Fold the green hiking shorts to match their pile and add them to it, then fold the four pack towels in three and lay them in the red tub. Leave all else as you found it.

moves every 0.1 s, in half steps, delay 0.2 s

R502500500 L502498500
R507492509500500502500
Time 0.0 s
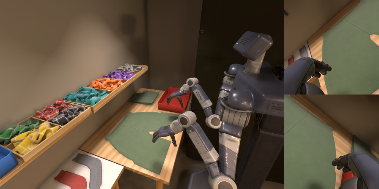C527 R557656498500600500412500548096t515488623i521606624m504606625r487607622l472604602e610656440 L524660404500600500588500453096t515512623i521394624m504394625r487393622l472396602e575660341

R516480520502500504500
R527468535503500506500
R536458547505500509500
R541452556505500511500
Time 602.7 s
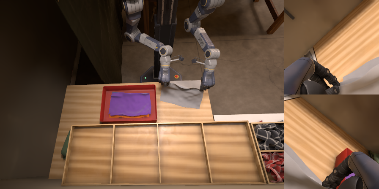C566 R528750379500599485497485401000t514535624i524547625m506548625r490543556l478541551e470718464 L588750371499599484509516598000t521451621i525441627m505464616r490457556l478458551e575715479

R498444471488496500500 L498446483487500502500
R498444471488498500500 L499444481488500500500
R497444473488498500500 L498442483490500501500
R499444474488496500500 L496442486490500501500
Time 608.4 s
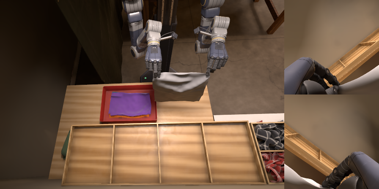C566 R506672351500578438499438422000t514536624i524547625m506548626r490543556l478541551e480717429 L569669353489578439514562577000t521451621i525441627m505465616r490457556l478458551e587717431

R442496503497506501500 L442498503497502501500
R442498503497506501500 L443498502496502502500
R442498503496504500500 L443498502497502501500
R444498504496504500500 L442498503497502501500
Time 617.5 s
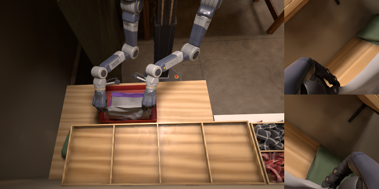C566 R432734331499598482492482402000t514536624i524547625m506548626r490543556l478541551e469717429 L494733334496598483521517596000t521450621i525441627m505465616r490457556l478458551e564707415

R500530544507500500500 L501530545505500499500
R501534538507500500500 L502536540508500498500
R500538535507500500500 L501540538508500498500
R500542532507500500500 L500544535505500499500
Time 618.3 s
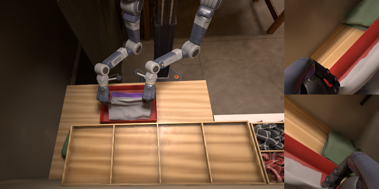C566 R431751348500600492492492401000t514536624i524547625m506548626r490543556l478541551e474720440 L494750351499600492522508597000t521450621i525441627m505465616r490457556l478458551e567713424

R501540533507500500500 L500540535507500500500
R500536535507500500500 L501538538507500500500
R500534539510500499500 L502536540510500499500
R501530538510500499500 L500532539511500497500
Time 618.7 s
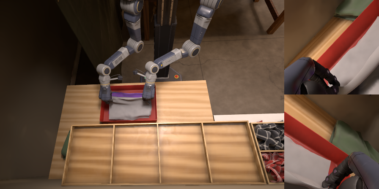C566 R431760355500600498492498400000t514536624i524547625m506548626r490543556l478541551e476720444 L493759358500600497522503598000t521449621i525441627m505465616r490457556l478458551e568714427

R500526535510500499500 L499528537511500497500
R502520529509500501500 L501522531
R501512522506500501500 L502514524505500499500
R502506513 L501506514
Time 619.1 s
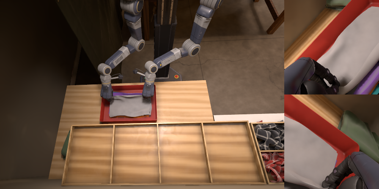C566 R431767363501600505492505400000t514536624i524547625m506548626r490543556l478541551e478720447 L493767367501600505522495597000t521449621i525441628m505465616r490457556l478458551e568715429

hold
hold
hold
hold
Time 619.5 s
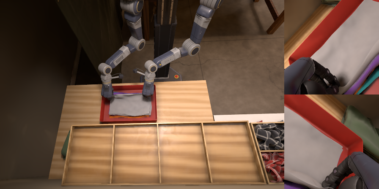C566 R431768365500600507492507401000t514536624i524547625m506548626r490543556l478541551e478720447 L493768369502600507522493597000t521449620i525441628m505465616r490457556l478458551e568715429

Rt507541478m497479486 L503498502t501471481
Rt505531486i495489494m498488491r500499502l500499501 Lt499482489i495522491m500494503r500501502l500501501
Rt502509496i499505499m500505497r500499504l501498505 Lt496505500i498506496m501480507r500501503l501501503
Rt501493500i499517501m500517500r500498508l501497506 Lt495521504i499494498m501474509r500502508l501502507
Rt500489501i498518501m499517500r500499505l501499506 Lt496525505i499494498m501475507r500501505
Rt500486502i499516500m499514501l500500504 Lt496526504i498494498m502475505
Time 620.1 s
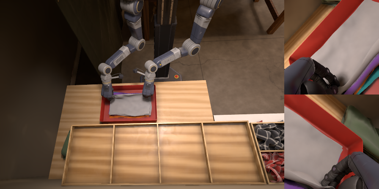C566 R431768365500600507492507401001t515538622i525554625m507555624r490541560l479539555e478720447 L493768369502600507522493597000t518453620i525438626m505452620r490459560l479460554e568715429

Rt500494501i499507500m500505500r500500502l500500503 Lt499510501i500497500m501490502r500500502l500500502
Rt500499500i499501500m500500501 Lt500501500m500498500l500500502
Rt500501500m500498500r500500502 Lm500503500r500500502
Rm500499500 Li500501500r500500502
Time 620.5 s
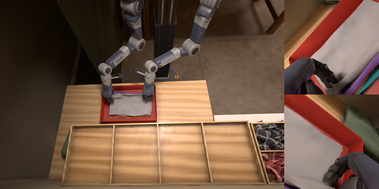C566 R431768365500600507492507401026t515526624i523568625m506568625r490541564l479539559e478720447 L493768369502600507522493597028t515475625i524433625m507431626r490459564l479461559e568715429

Rr500499501 Lt500499500
Lr500501501
hold
R501496503
R495494504 L510496503
R487492506 L518492506
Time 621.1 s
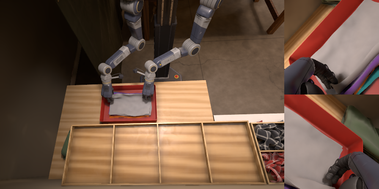C566 R431768365500600507492507401024t515527624i523566625m506566625r490540566l479539560e478720447 L493768369502600507522493597025t515473625i524434625m507433625r490460566l479461560e568715429

R480488507 L523488509
R477482507 L524482510
R478472506 L524472507
R482460503 L523464504
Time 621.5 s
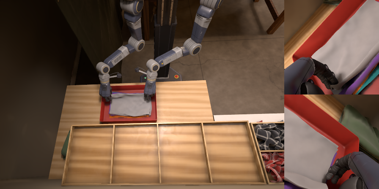C566 R426766366500600507492507401024t515527624i523566625m506566625r490540566l479539560e477720445 L497765370502600507522493597024t515473625i524434625m507433625r490460566l479461560e571717432

R487448502 L515450502
R493436500 L510438499
R498432496 L505432496
R501434491 L504434493
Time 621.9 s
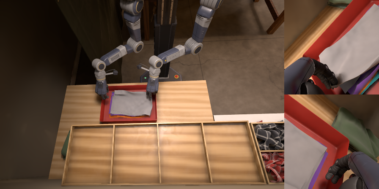C566 R423755366500600507492507401024t515527624i523566625m506566625r490540566l479539560e474720442 L501755370502600507522493597024t515473625i524433625m507433625r490460566l479461560e573717433

R503438488 L502438489
R502442489 L502444489i499501500
R502454492 L502454489
R504466493 L502466492
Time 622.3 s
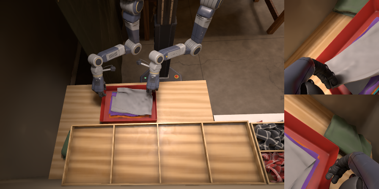C566 R423741364500600507492507401024t515527624i523566625m506566625r490540566l479539560e471719437 L501741368502600507522493597024t515473625i524434625m507433625r490460566l479461560e570715429

R502482497 L501482498
R502494501 L502494501m499500500
hold
hold
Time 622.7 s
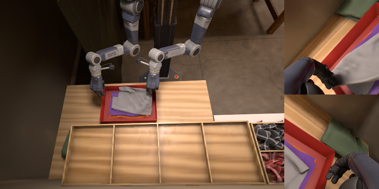C566 R423737362500600507492507401024t515527624i523566625m506566625r490540566l479539560e469718434 L501737367502600507522493597024t515473625i523434626m506433625r490460566l479461560e568714427

R502498501 Li501500500
hold
Lm501501500
Lm501500500
hold
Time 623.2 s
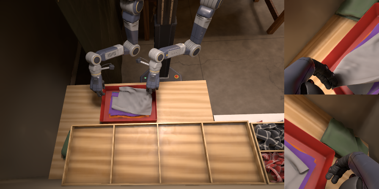C566 R423737362500600507492507401024t515527624i523566625m506566625r490540566l479539560e469718434 L501737367502600507522493597024t515473625i524434626m506433625r490460566l479461560e568714427

hold
hold
hold
hold
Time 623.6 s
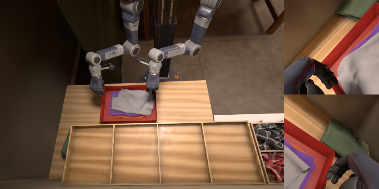C566 R423737362500600507492507401024t515527624i523566625m506566625r490540566l479539560e469718434 L501737367502600507522493597024t515473625i524434626m507433625r490460566l479461560e568714427

hold
R516502512503496499500 L502504501502498501500
R531508523505494499500 L502510501504496500500
R543512530509492501500 L500516500508496498500
R550514534512490500500 L500520500511496497500
R553516536512488500500 L501522498511494497500
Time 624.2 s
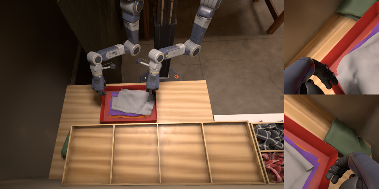C566 R427738365500599510495510401024t515527624i523566625m506566625r490540566l479539560e472719438 L501739367502600510520490598024t515473625i524434626m507433625r490460566l479461560e568714426

R551516535510488499500 L501520498510494499500
R545512531509490501500 L503516499509496501500
R534508525507494500500 L502512501507496500500
R520504514 L502506501
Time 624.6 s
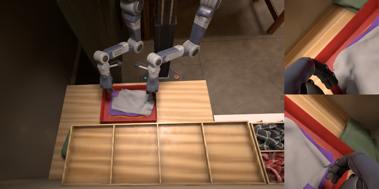C566 R438742373499598518504518402024t515527624i523566625m506566625r490540566l479539560e476720445 L501743366503598518516482597024t515473625i524434626m507433625r490460566l479461560e566713424

R506500506503498499500
L502500501
R502498501500500500500
R502498501
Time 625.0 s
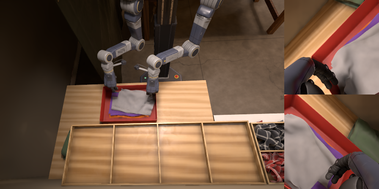C566 R441743376499598521506521402024t515527624i523566625m506566625r490540566l479539560e477720446 L501745366503598520514479597024t515473625i524434626m507433625r490460566l479461560e565712424

hold
L502500497498500499500
L502502485497500498500
L500506472494500499500
